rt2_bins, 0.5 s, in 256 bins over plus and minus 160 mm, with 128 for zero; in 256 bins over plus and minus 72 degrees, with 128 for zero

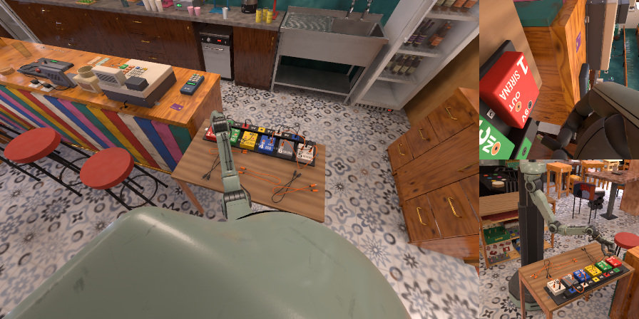R 608 552 133, 79 2 -62, -4 100 -2, 0, tips 22 43 128, 25 69 130, 8 54 76, -14 52 68. Base. Head 38 57. Camera 86 43 817, 44 34 -84, 61 -79 0

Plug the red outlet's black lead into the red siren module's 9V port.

0 137 181 132 130 102 124 255 128 128 128 128 127 128 128 128 128 128 128 128 128 128 128 128 128
